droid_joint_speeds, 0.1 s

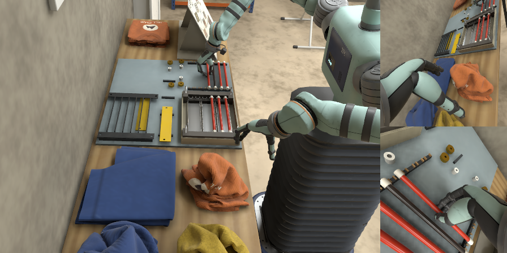R joints 89 75 -122 97 89 -35 57, 464 -378 27, -34 0 -94, 94 -1 -34, 5, tips 13 32 104, 20 50 105, 6 50 105. L joints 80 114 -76 127 126 -49 -1, 392 332 261, 0 0 -100, -77 64 0, 81, tips 13 10 103, 18 -89 104, 3 -90 105. Torso joints 263. Base. Camera 600 1022 927, -4 -75 -66, -100 1 5

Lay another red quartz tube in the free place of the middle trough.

[0.00, 0.00, 0.00, 0.00, 0.00, 0.00, 0.00, 1.00, 0.000, 0.000, 0.000, 0.000, 0.000, 0.000, 0.000, 0.000, 0.000, 0.00, 0.00, 0.00, 0.00, 0.00, 0.00, 0.00, 0.00, 0.000, 0.000, 0.000, 0.000, 0.000, 0.000, 0.000, 0.000, 0.000, 0.000, 0.000, 0.000, 0.00]
